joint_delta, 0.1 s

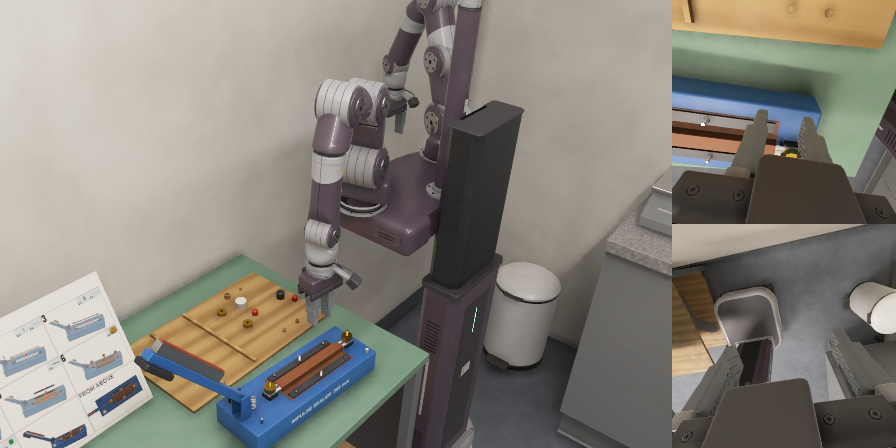R joints 20 15 -3 142 0 27 -20, 303 -279 253, 0 0 -100, 0 -100 0, 94. L joints 107 6 55 113 -4 7 -108, -10 414 117, -1 -1 -100, -9 -100 1, 34. Torso joints 777. Base. Camera -810 1409 1127, 52 -68 -51, -77 -63 5

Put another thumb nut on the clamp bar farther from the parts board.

L418515503495533486645500 B500500500
